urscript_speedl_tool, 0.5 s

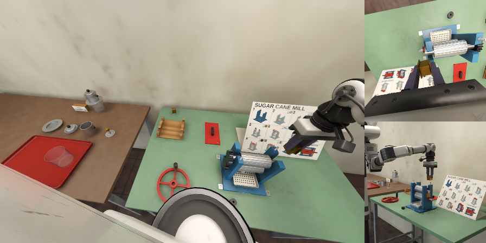R 405 382 232, 0 100 0, -100 0 5, 29. Base. Camera 667, 0 73 68, 100 0 0

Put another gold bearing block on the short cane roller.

speedl(in_tool([0.007, 0.024, 0.038, 0.01, 0.00, 0.10]), a=5)
rq_move(255)
set_base([0.000, 0.000, 0.000])
